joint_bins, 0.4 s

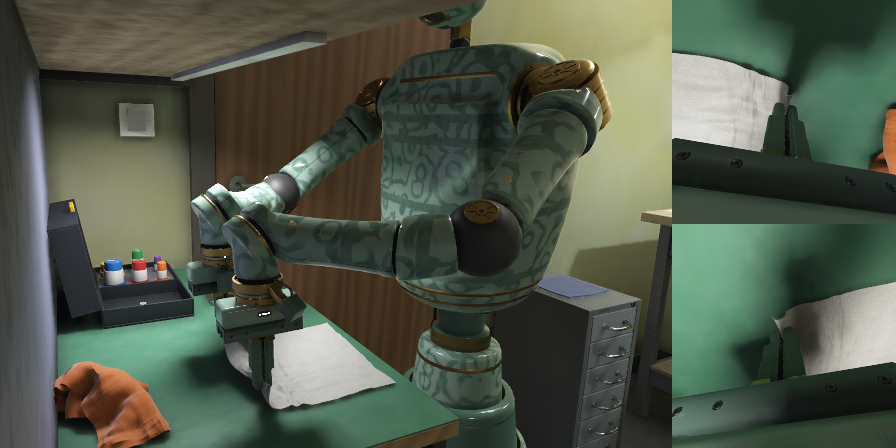R joints 53 13 -58 77 88 -120 5, 488 -83 41, -5 1 -100, -100 7 5, 2. L joints 59 21 -67 77 93 -110 -10, 504 123 42, -4 0 -100, 100 -8 -4, 2. Torso joints 361. Base. Camera 764 761 404, -50 -85 -19, -86 50 3

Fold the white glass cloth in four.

131 142 123 176 165 93 181 0 135 147 122 178 155 105 171 0 128 128 128 128
